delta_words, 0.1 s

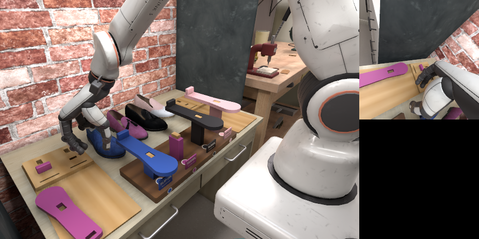R -257 369 517, 14 99 0, -99 14 7, 55, tips 22 28 177, 33 104 178, 9 105 178, -14 57 94, -31 55 85. Base. Camera 495, 0 48 88, 100 0 0

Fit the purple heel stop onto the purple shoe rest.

R left 37 down 7 away 3 cw 7 tipleft 1 open 1t500499500i500500500m500500500r500500500l500500500 B500500500
